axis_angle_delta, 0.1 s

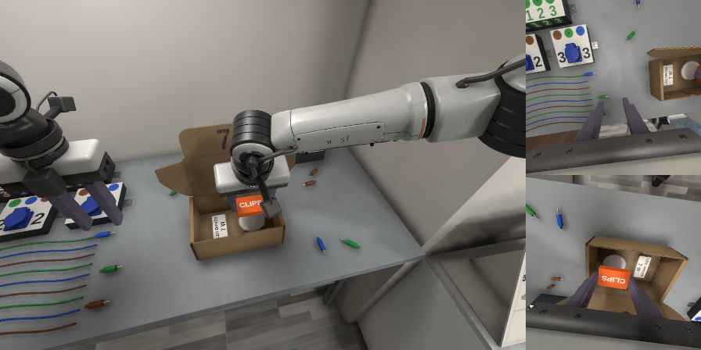R 496 22 95, 30 6 -95, -19 98 0, 68. L 410 300 160, 0 0 -100, 19 -98 0, 44. Base. Camera 150 -1 545, 70 -1 -72, -2 -100 0

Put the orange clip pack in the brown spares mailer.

right position: 0.3 0.0 -3.7; rotation: 0.90 -0.33 0.27 0.4; gripper: 6.3
left position: 0.0 0.0 0.0
base: 0.0 0.0 0.0
